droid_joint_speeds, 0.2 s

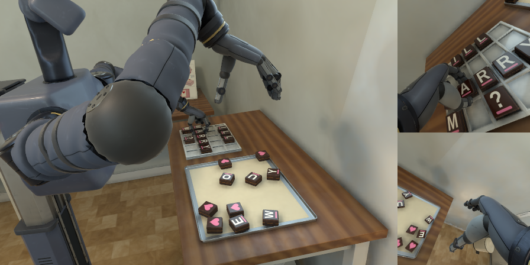R joints 116 42 -76 111 -96 99 -113, 489 -141 408, 0 0 -100, 100 0 0, 96, tips 15 -12 123, 21 106 124, 4 106 125, -13 107 122, -28 104 102. L joints 88 104 -115 106 71 -28 17, 389 550 29, 0 0 -100, -99 -10 0, 41, tips 15 -19 125, 24 -75 126, 7 -75 125, -10 -41 61, -22 -40 55. Torso joints 719. Camera 374 -742 601, 1 91 -41, 99 -5 -10

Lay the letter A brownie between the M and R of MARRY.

[0.00, 0.01, 0.00, 0.01, 0.00, 0.00, 0.00, 0.00, 0.000, 0.000, 0.000, 0.000, 0.000, 0.000, 0.000, 0.000, 0.000, 0.000, 0.000, 0.000, 0.000, 0.000, 0.000, 0.00, 0.01, 0.00, 0.01, -0.01, -0.01, 0.01, 0.50, 0.000, 0.008, 0.000, 0.000, -0.014, 0.000, 0.000, -0.009, 0.000, 0.000, 0.001, 0.005, 0.000, 0.000, 0.000, 0.000]
